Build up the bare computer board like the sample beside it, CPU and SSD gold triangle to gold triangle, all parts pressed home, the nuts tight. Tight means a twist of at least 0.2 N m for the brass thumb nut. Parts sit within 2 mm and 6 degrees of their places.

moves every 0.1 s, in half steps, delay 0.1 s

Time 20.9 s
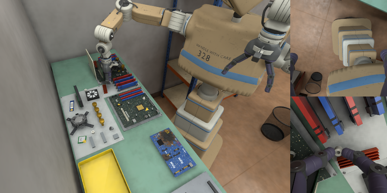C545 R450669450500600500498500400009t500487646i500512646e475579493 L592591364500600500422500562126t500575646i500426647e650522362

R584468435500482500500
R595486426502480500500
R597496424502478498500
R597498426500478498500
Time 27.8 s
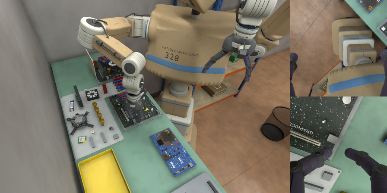C545 R492663373501600500578500437019t500482646i500517647e454570401 L576591371501600500404501528126t500575646i500426647e632522392

hold
hold
hold
hold
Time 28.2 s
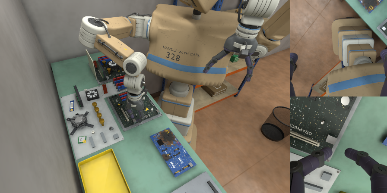C545 R493663373500600500578500437019t500482646i500517647e454570401 L577591371500600500404500528126t500575646i500426647e632522392

hold
hold
Rt500495502i500506502
Rt500478506i500522505
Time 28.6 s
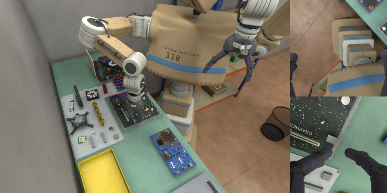C545 R493663373500600500578500437019t500482646i500517647e454570401 L577591371500600500404500528126t500575646i500426647e632522392

Rt500459504i500542504
Rt500453498i500548498
Rt500465495i500537495
Rt500482495i500520495
